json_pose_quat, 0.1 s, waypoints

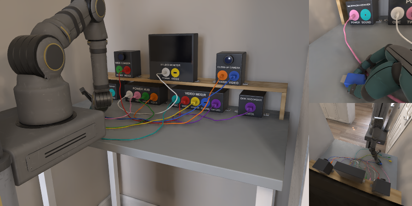R 435 208 12, -5 79 -62, 100 4 -4, 7, tips 11 26 104, 16 54 105, 6 37 58. Base. Camera -371 -559 363, 84 46 -28, 48 -88 -3
{"arm": {"position": [0.435, 0.208, 0.012], "rotation": [0.326, -0.630, -0.642, -0.292], "gripper": 0.007, "thumb": [0.011, 0.026, 0.104], "index": [0.016, 0.054, 0.105], "middle": [0.006, 0.037, 0.058]}, "base": [0.000, 0.000, 0.000]}

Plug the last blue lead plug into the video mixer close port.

{"arm": {"position": [0.435, 0.208, 0.029], "gripper": 0.000, "thumb": [0.014, 0.038, 0.101], "index": [0.015, 0.042, 0.101], "middle": [0.006, 0.037, 0.055]}}
